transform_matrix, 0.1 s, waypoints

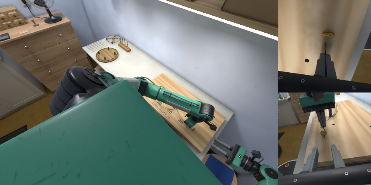R 517 -115 94, -9 93 -35, 100 10 0, 31. L 500 63 67, 0 11 -99, -100 0 0, 1. Base. Camera 98 57 780, 34 46 -82, 80 -60 0
right matrix: -0.035 0.995 -0.089 0.517 0.345 0.096 0.933 -0.115 0.938 0.002 -0.347 0.094; gripper: 0.031
left matrix: 0.002 -1.000 0.001 0.500 -0.994 -0.002 0.110 0.063 -0.110 -0.001 -0.994 0.067; gripper: 0.001
base: 0.000 0.000 0.000

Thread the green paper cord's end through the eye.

right matrix: -0.035 0.996 -0.080 0.515 0.340 0.088 0.936 -0.102 0.940 0.006 -0.341 0.090
left matrix: -0.008 -1.000 0.002 0.495 -0.994 0.008 0.106 0.051 -0.107 -0.001 -0.994 0.062; gripper: 0.000
base: 0.000 0.000 -0.001
